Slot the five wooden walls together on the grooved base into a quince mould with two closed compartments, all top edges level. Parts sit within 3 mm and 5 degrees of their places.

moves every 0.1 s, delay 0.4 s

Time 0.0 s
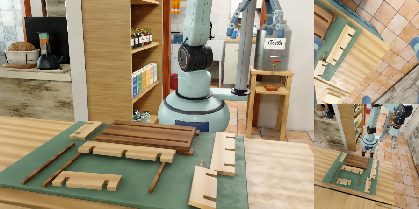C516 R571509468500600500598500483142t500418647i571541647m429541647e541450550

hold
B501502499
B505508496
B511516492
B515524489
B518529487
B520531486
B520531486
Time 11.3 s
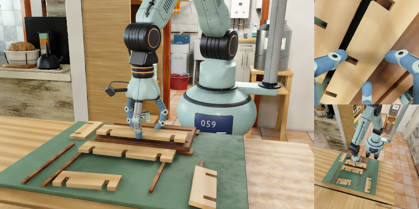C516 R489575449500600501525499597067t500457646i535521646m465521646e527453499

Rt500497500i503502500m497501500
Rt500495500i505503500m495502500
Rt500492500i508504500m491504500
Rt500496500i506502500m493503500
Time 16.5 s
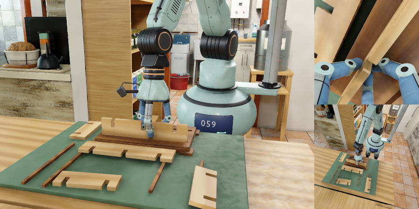C516 R495578449498599489525511596009t500484645i509507642m492507643e530449503

Rt500490501i513506503m487506503
Rt500495501
Ri503501501m497501501
hold
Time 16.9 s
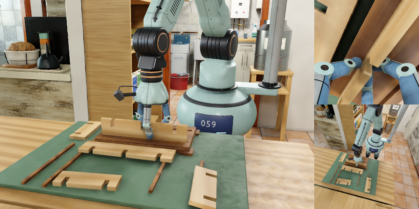C516 R495578449500600500525500597017t500481645i513508644m487508644e529452498

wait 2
R500488500t500494500i505503500m495503500
R500475500t500482500i515509500m485509500
R500468500t500475500i522513500m478513500
R498470496
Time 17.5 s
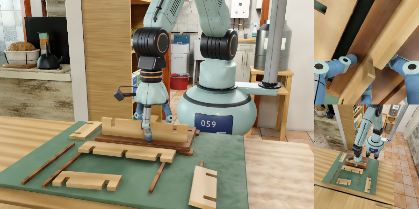C516 R495578449500600500525500597036t500474647i523513647m477513647e529452498

R483481477501501500500
R470497459
R471519461
R480531474
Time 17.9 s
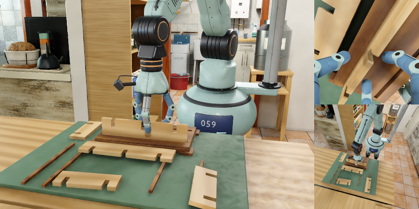C516 R495569449500600499525501597066t500457647i535520647m465520647e532449503

R491523488
hold
hold
R500500500
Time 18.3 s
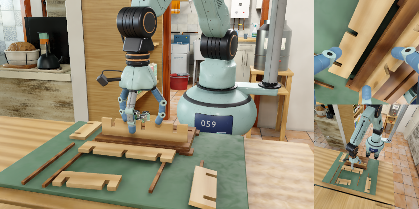C516 R485567436500600501526499597088t500448647i545526647m455526647e526456495

R500502500
R500508500
R500514500
R500515500
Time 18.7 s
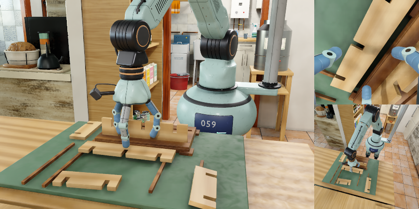C516 R483573433500600500526500597088t500448647i545526647m455526647e523461491

R500513500
R500510499
R499507498
R499505497
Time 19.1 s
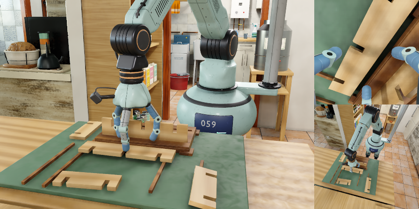C516 R483577433500600500526500597088t500448647i545526647m455526647e522463490

R499504497
R499502497
hold
hold
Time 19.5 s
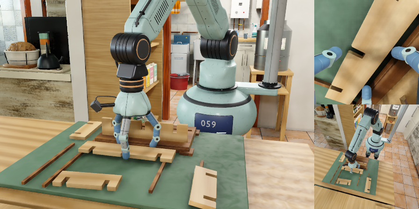C516 R482581433500600500526500597088t500448647i545526647m455526647e521465488

Rt500506500i495497500m505497500
Rt500512500i490494500m510494500
Rt500512500i490494500m510494500
Rt500503500i494496500m506496500
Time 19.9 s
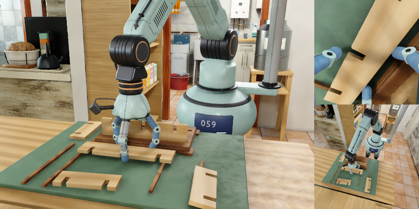C516 R482582432500600500526500597088t500448647i545526647m455527647e521466488

Rt500503499i498497499m501497499
Rt500507498i495495498m505495498
Ri496495499m504495499
R500498500t500510499i495494499m505494499
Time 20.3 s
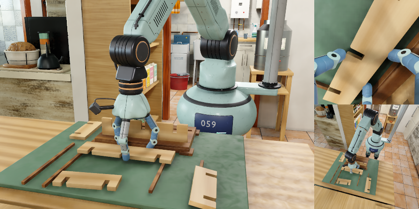C516 R482582432500600500526500597073t500455647i538523647m462523647e521466488

R500496500
R500492500
R500489500i497493499m503493499
R500485500
R500483500
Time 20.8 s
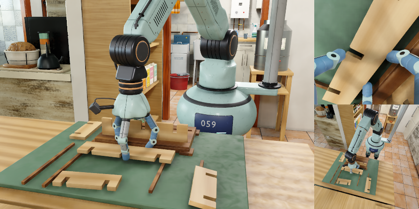C516 R482581432500600500526500597070t500455647i536522646m464522646e521466488

R500483500
R500486501
R500492500i498493499m502493499
hold
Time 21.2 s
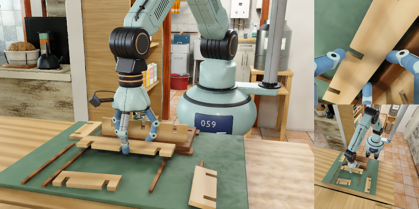C516 R482576432500600500526500597070t500454647i536522646m464522646e522463489

hold
hold
R501483504
R502466509500497500500
